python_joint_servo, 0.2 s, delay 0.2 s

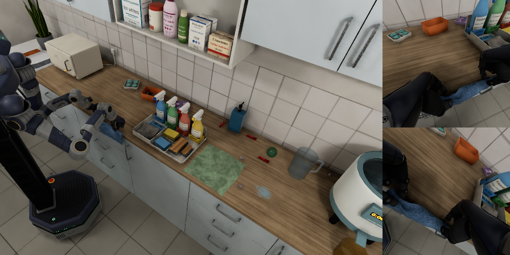R joints 33 61 -84 87 53 -73 22, 508 -84 29, -22 -12 -97, 84 49 -25, 0, tips 15 38 123, 16 55 124, 7 45 62, -10 42 56, -22 42 51. L joints -53 6 28 112 -10 -84 66, 433 28 33, 5 -52 -85, -83 -49 25, 0, tips 17 -36 124, 17 -55 125, 7 -45 63, -10 -43 56, -22 -42 51. Torso joints 635. Base. Camera 422 -1304 1197, 34 63 -70, 91 -41 7
right.servo_j([0.579, 1.062, -1.458, 1.513, 0.916, -1.269, 0.376])
right.gripper.move(0.000)
right.move_thumb(0.015, 0.038, 0.123)
right.move_index(0.016, 0.055, 0.124)
right.move_middle(0.007, 0.045, 0.062)
right.move_ring(-0.010, 0.042, 0.056)
right.move_little(-0.022, 0.042, 0.051)
left.servo_j([-0.923, 0.108, 0.486, 1.957, -0.167, -1.469, 1.145])
left.gripper.move(0.000)
left.move_thumb(0.017, -0.036, 0.124)
left.move_index(0.017, -0.055, 0.125)
left.move_middle(0.007, -0.045, 0.063)
left.move_ring(-0.010, -0.043, 0.056)
left.move_little(-0.022, -0.042, 0.051)
torso.move(0.635)
base.move(0.000, 0.000, 0.000)

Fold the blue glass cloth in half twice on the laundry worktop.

right.servo_j([0.337, 1.134, -1.366, 1.186, 0.983, -1.224, 0.292])
right.move_thumb(0.016, 0.047, 0.120)
right.move_index(0.017, 0.048, 0.121)
right.move_middle(0.006, 0.045, 0.063)
right.move_ring(-0.011, 0.043, 0.056)
right.move_little(-0.021, 0.042, 0.051)
left.servo_j([-0.755, 0.270, 0.570, 1.801, -0.099, -1.454, 0.896])
left.move_thumb(0.017, -0.047, 0.121)
left.move_index(0.019, -0.044, 0.121)
left.move_little(-0.021, -0.042, 0.051)
